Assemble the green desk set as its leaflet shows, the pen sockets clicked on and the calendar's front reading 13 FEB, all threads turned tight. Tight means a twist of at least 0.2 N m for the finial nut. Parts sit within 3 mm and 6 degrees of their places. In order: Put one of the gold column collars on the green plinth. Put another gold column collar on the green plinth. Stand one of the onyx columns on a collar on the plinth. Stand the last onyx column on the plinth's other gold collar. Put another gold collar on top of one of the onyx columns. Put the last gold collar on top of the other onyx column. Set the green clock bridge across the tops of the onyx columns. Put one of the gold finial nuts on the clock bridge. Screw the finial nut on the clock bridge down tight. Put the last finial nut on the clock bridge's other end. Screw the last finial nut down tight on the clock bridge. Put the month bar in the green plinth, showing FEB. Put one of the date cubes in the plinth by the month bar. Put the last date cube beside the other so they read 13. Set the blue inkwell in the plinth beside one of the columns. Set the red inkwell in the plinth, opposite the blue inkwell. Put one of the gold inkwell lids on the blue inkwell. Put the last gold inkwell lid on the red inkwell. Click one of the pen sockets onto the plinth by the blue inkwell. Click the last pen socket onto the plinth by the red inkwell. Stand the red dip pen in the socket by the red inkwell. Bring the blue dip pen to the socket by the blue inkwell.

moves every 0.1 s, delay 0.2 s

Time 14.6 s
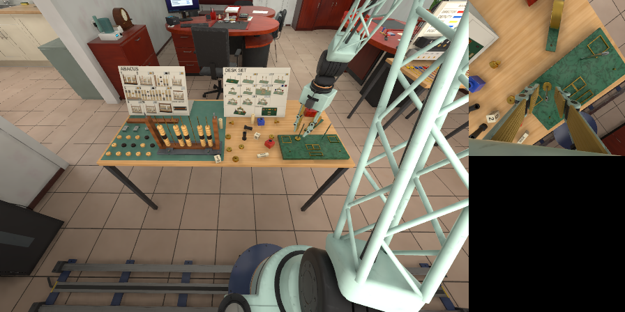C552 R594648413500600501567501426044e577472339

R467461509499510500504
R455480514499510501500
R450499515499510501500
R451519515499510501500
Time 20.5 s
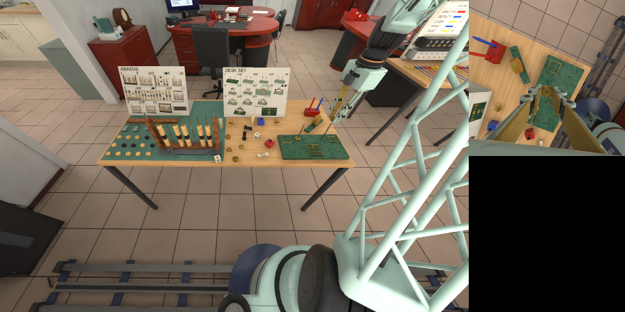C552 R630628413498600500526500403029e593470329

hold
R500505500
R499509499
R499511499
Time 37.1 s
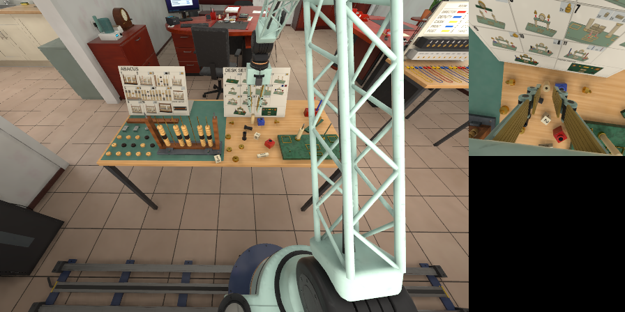C552 R532646456500600500600500501033e542491362

R500509500
R500519500
R500526500
R500524500
R500519500
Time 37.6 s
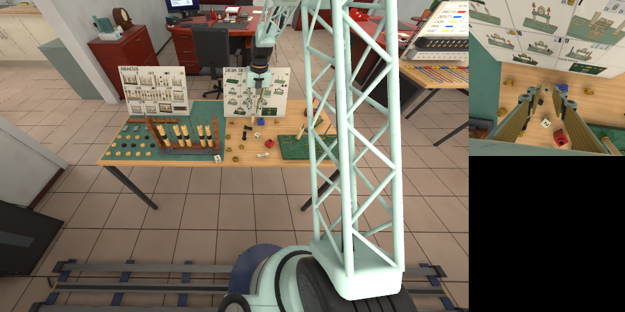C552 R532652456500600500600500501033e541494364

R500513500
R500505499
hold
hold
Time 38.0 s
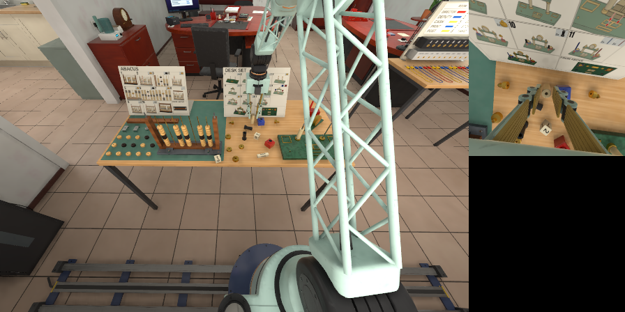C552 R532658456500600500600500501033e541497367

R500500500500500500479
hold
hold
hold
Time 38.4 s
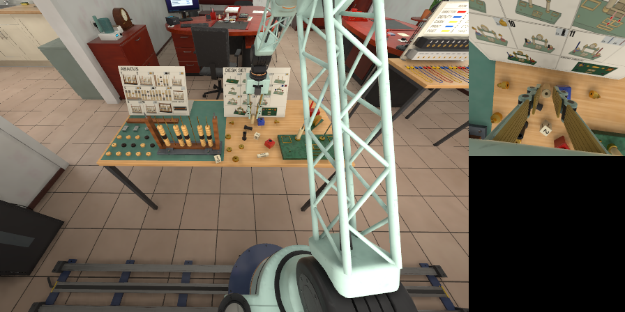C552 R532658456500600500600500501033e541497367

hold
hold
hold
hold
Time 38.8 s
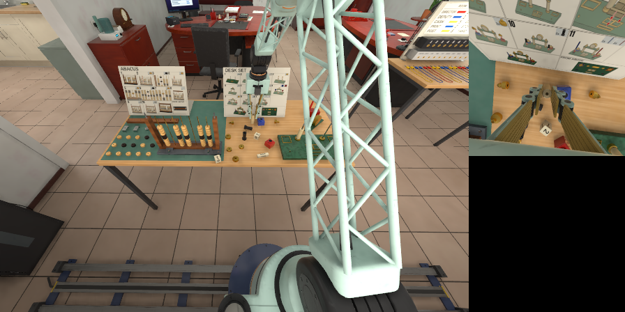C552 R532658456500600500600500501023e541497367

R500490500
R502479499
R510467495
R521464491
R533468486
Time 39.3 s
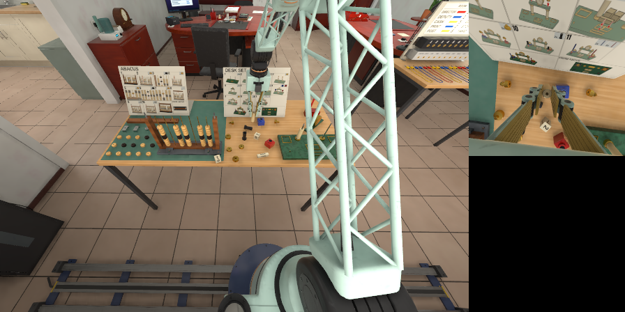C552 R533653456500600501600500501023e542495365

R541474483
R546481480
R547484479
R548488479
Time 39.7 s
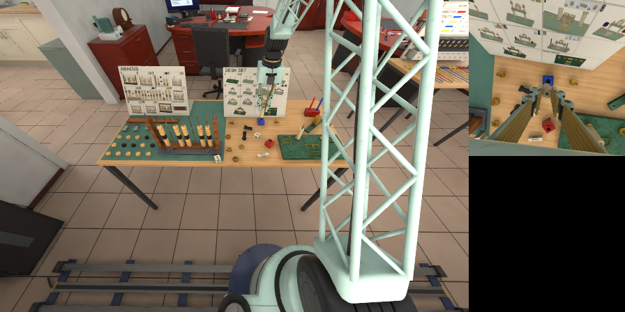C552 R547640450499600501600501501023e549485356

R548488480
R549488480
R548488479
R548488479
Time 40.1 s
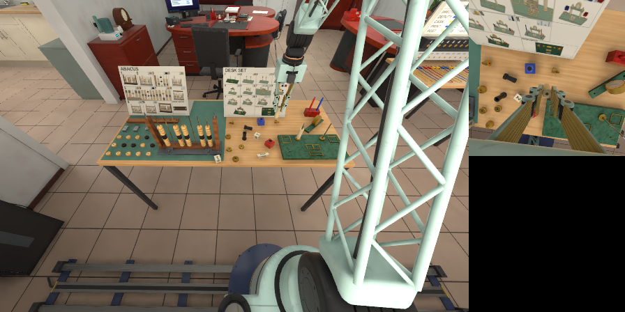C552 R570634440499600501600501501023e563476346

R548489479
R548488480
R548488480
R549488479
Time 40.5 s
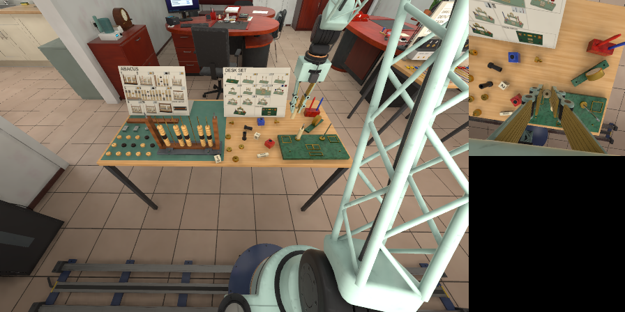C552 R588629432499600501600501501023e571472340

R549489479
R548489479
R548488479
R546488481
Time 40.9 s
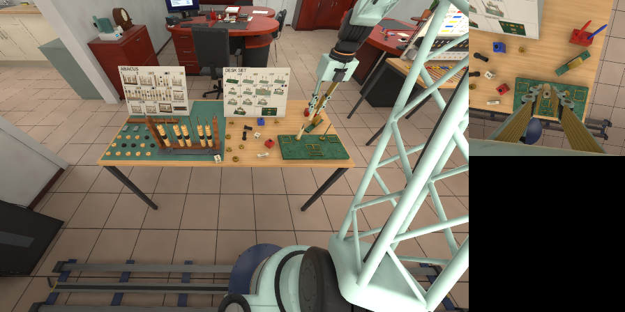C552 R611624421498600501600502501023e583468331

R542490483
R532493487
R521495491
R510498496
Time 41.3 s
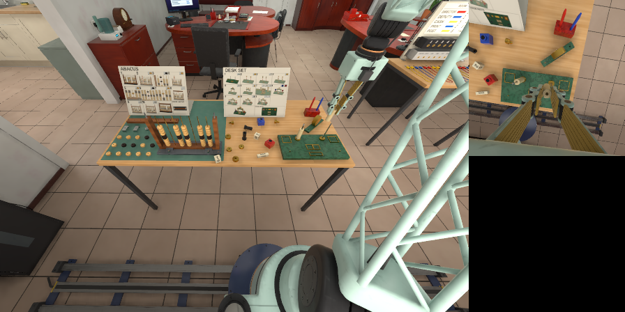C552 R627620415498600501600502501023e589467326

hold
hold
hold
R500494501
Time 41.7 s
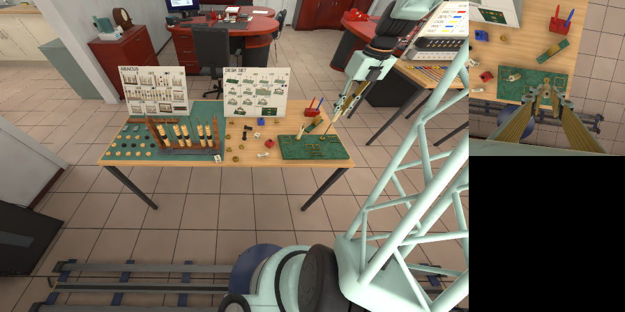C552 R631619413500600500600500501023e591466325

R500489500
R499490497
R500496495
hold
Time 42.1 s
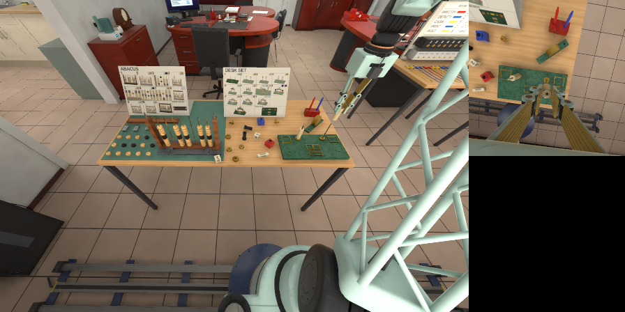C552 R631616413500600500600500501023e590466324

R500500499
hold
hold
R499505500
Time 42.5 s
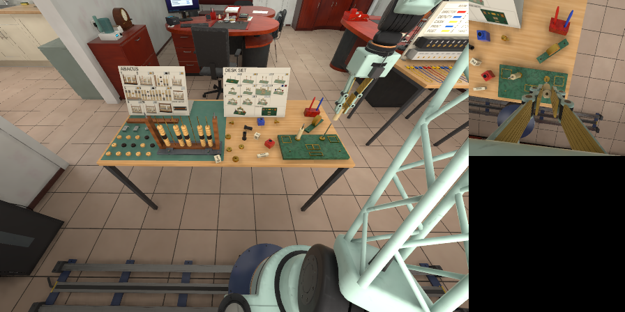C552 R631615412500600500600500501023e590465322

R499510499
R499512499
R500510500
R500510501
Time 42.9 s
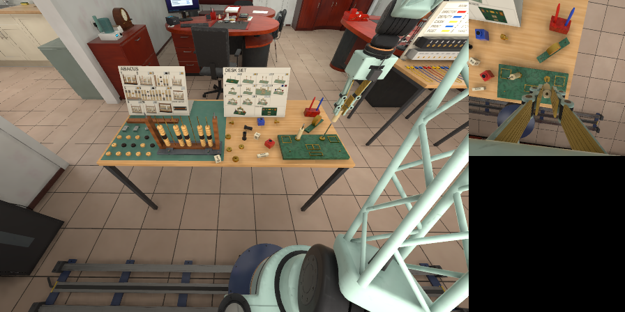C552 R630618411500600500600500501023e590465323

R500513500
R500522500
R500531500
R500540500
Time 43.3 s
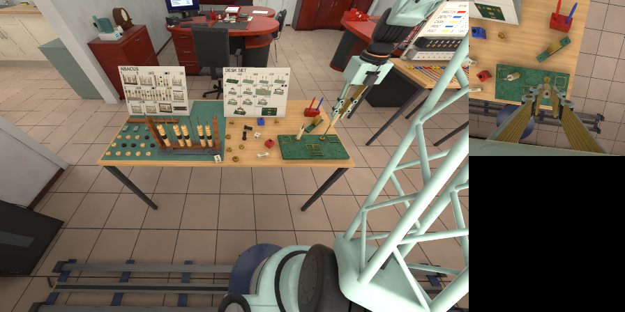C552 R631624412500600500600500500024e592468327

R500542500
R500534498
R500532498
R500524497
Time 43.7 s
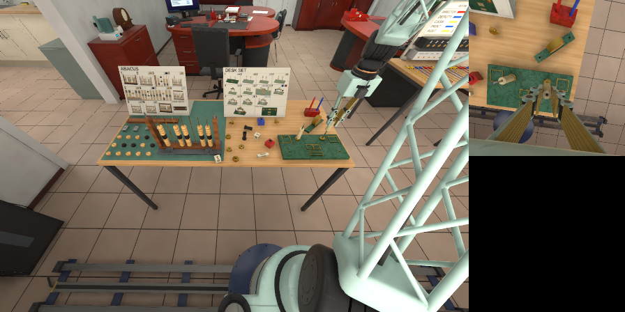C552 R631638412500600500600500501021e594472332

R500514497
R500506497
hold
hold
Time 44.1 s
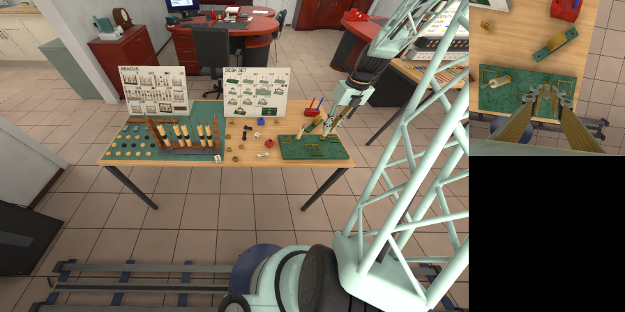C552 R630647412500600501600500501021e597476337

hold
R500501498499500500515
hold
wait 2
R500499499
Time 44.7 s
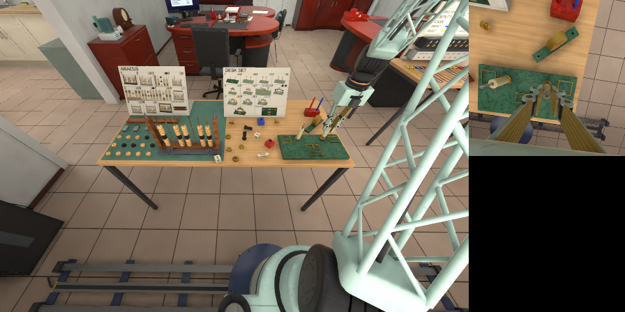C552 R630647412500600501600500501026e597477337

hold
R500493500
R500482500
R500467500500499500500
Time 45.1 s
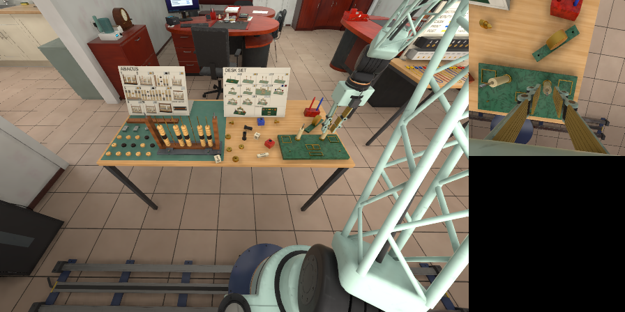C552 R630647411500600500600500501036e597477337

R499455500500497500500
R493451500501494500500
R484455499501490500500
R470469497501486500500
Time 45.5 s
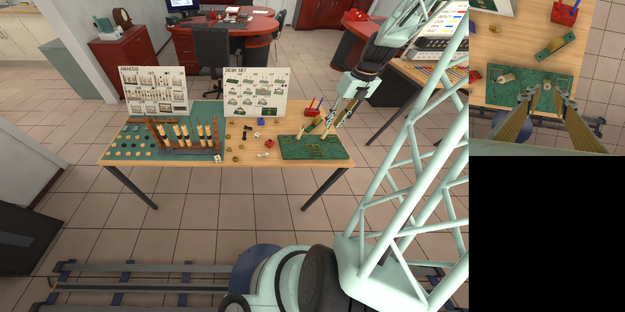C552 R630632411500600501600500504036e592468328

R456486495501484501500
R447501494501483501512
R445511494501483501500
R445516494502483502500
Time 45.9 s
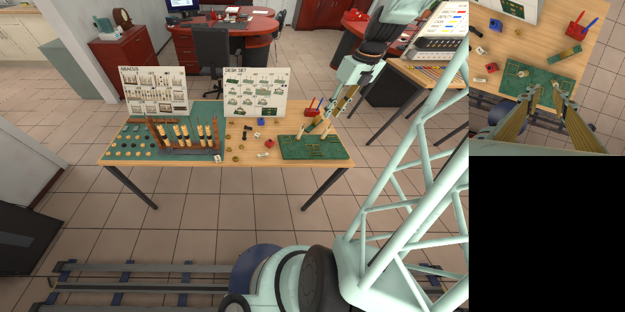C552 R615621410500600504597499524036e581462320

R446517494502483503500
R446517494502483503500
R446518494501483503500
R446518494501483504500
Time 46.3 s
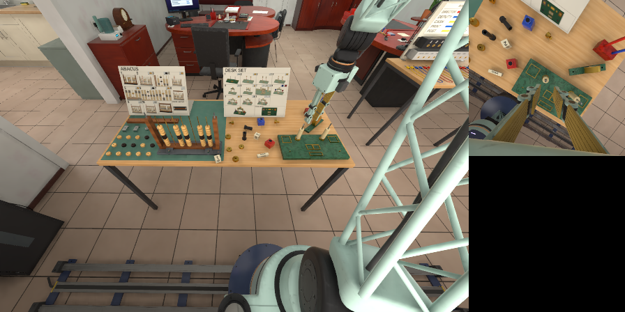C552 R595626408499600506589498545036e574460320

R446518495502483504500
R446518494502483504500
R445518493501483504500
R446518494501483504500
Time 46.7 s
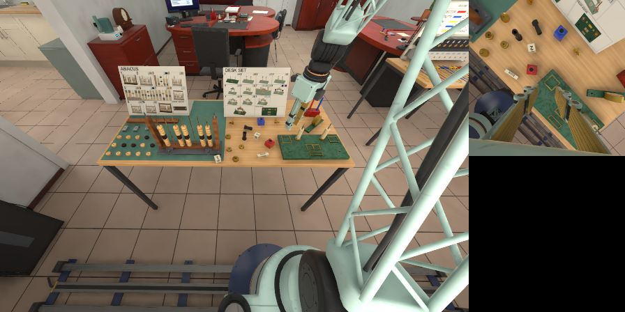C552 R572634406495600507575499566048e565461323

R446518494501482504500
R446519494501482504500
R445519494501483504500
R446518494501483505500
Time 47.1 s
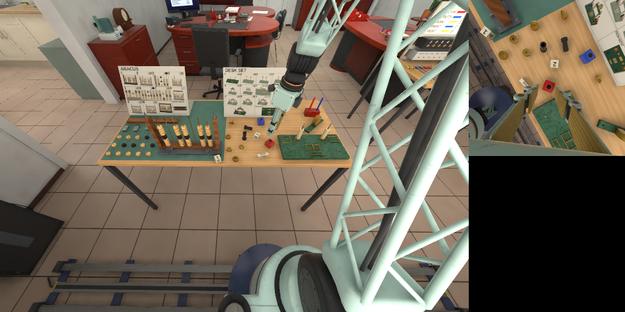C552 R549641403491599507556499583048e555462327

R446518494501483505500
R446518494501483505500
R445517494501483505500
R447518495500483505500
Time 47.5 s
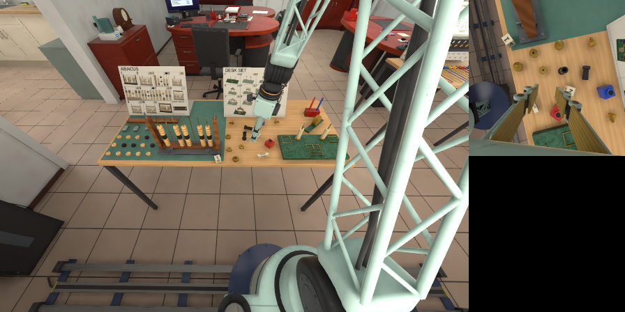C552 R526649400487599505533500594048e544466332

R449517495500484504500
R458514496500487504500
R469510497500490504500
R482506499500494504500
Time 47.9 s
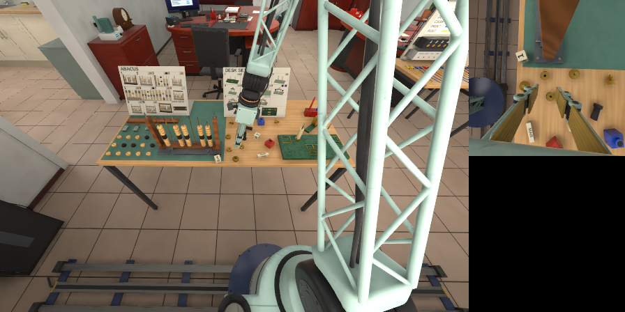C552 R504657398483598501509500600048e532472338

hold
hold
hold
hold
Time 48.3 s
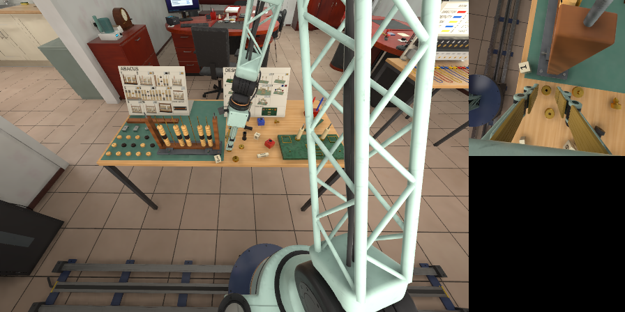C552 R495660397480598500499500600048e527474341

R498507500
R496513499
R495517500
R496516499
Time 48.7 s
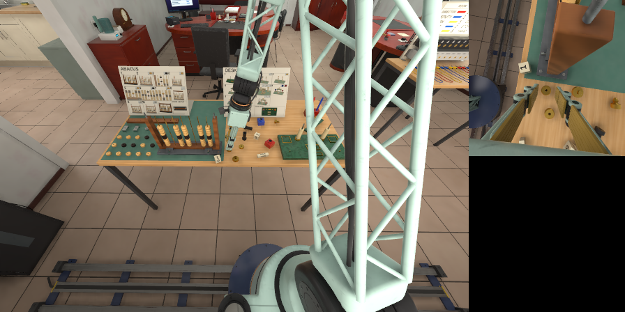C552 R495660397479598500500500600048e527475342

R497513500
R498508500
R499503500
hold
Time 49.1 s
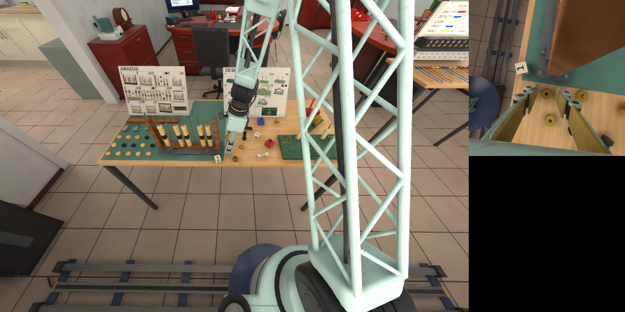C552 R493667397479598499500501600048e525479346

R500500500
R500500500500500500472
hold
R500500500
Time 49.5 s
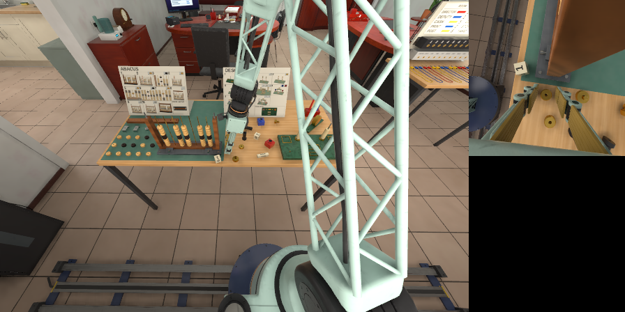C552 R493668397479598500500500600048e525480346

hold
hold
hold
hold
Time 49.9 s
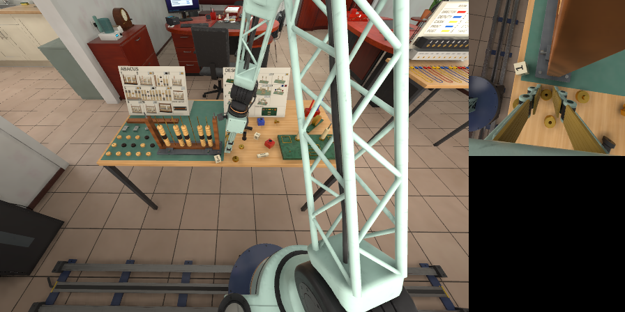C552 R493668397479598500500500600031e525480347

hold
R500490500
R501481500
R508475501
R517476503
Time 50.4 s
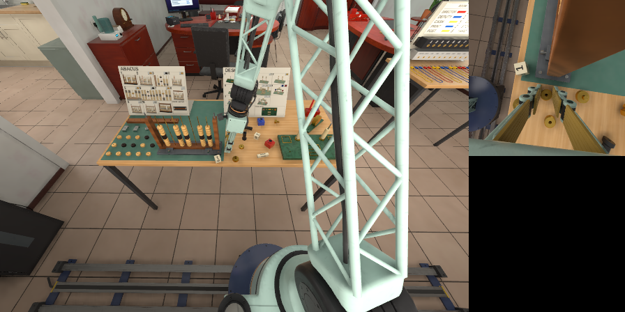C552 R493666397479598500500500600030e526477344

R530475504
R541476507
R547479508
R549481508
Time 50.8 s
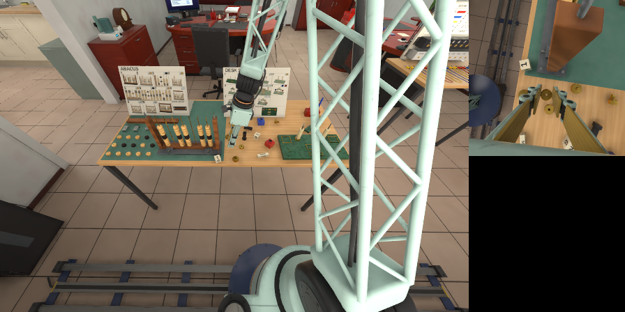C552 R502655398478598500500500600031e535471337

R550483508
R550484508500500498500
R549483508
R550483508
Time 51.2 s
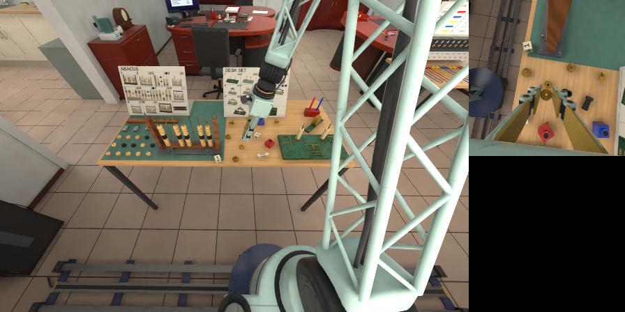C552 R520648401477597500500500600031e545468335

R550483508
R550484508
R550483508
R550483509
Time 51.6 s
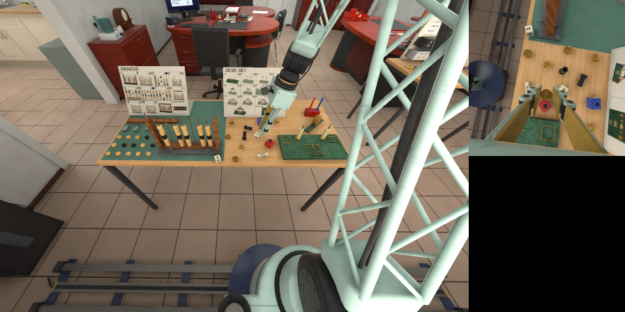C552 R541640404477597500500500600031e557465331

R550483508
R550484508
R550485508
R550486508
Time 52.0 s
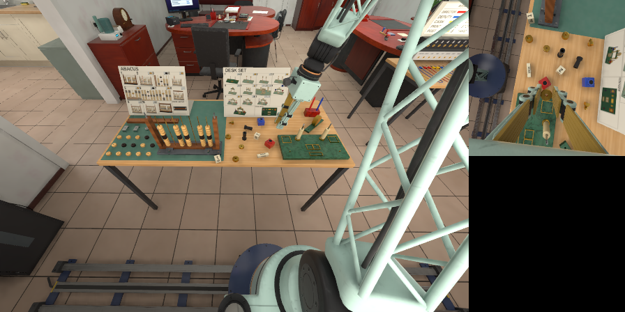C552 R563632408478597500500500600031e568464328

R548490509
R544495508
R532503506
R518508503
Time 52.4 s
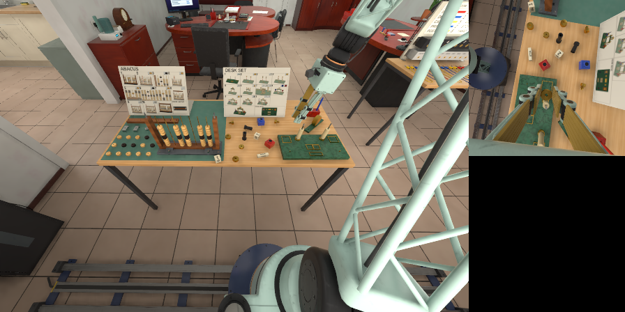C552 R583626411478597500500500600030e578465327

R507508502
hold
hold
hold
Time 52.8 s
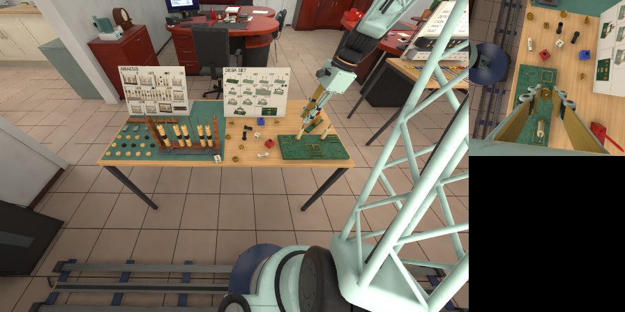C552 R593628413478598500500500600030e583467329

R500505500
R500510500
R500511500
R500509500
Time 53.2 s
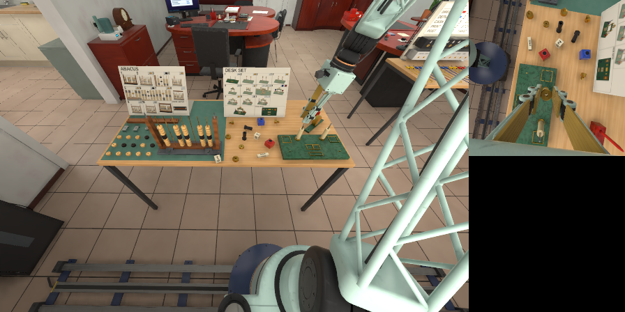C552 R593630413479598500499500600030e583468330

R500509500
R500511500
R500516500
R500520500
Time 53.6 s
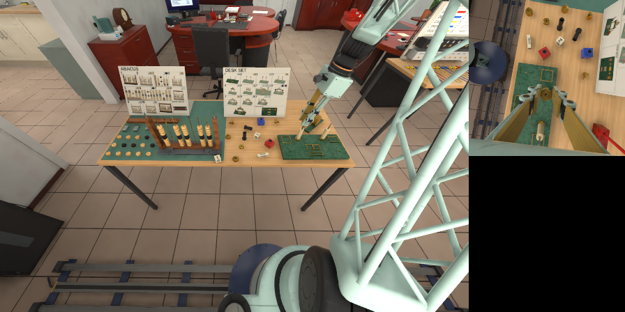C552 R593633413479598500499500600030e583469332

R500518500
R500511500
hold
R500502500
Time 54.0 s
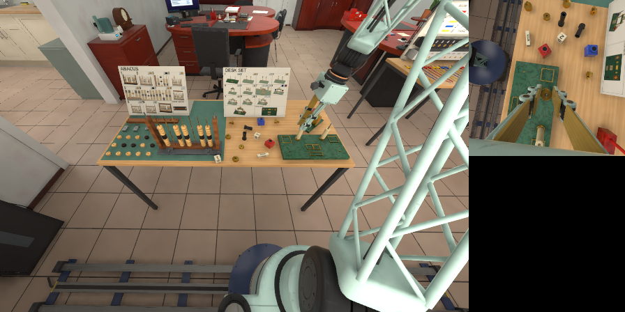C552 R593641413479598499500500600030e585472336

hold
hold
R500500500500500500513
hold
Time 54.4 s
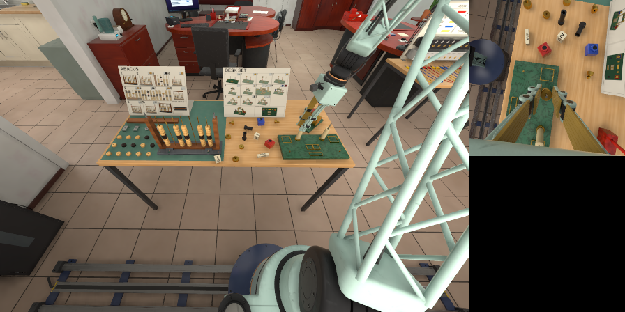C552 R593642413479598500500500600030e585473337

hold
hold
R500499500
R502490500
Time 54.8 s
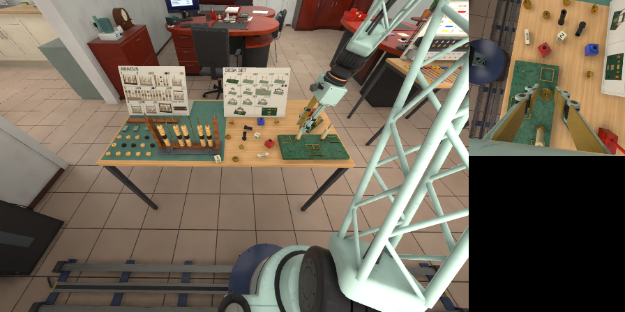C552 R593642413479598500500500600044e585473337

R504481500
R501477499500502500500
R494482499500505499500
R480492497499510498500
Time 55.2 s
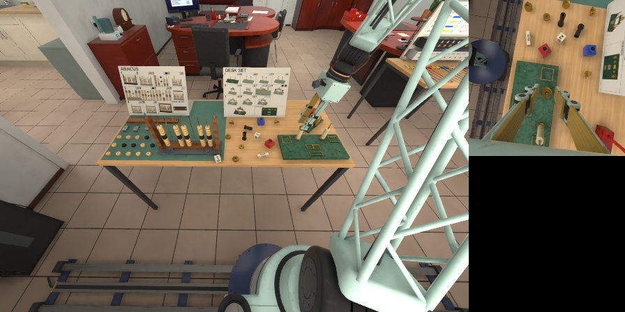C552 R594636413479598501501500600044e584470333

R467501496499515498504
R457509495499519497500
R452514494500521497500
R450516494499522497500
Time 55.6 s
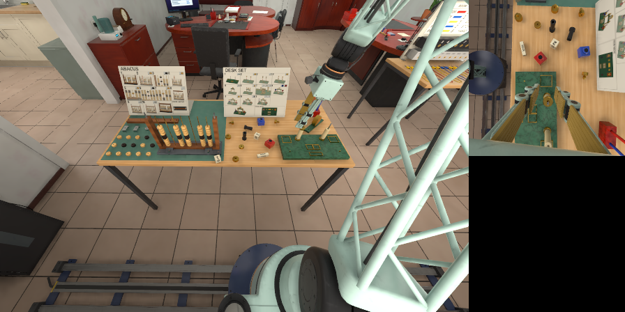C552 R581635411483598503521501598048e575466330

R452516493499522497500
R453517494499521497500
R454517493498520498500
R455516494498520499500
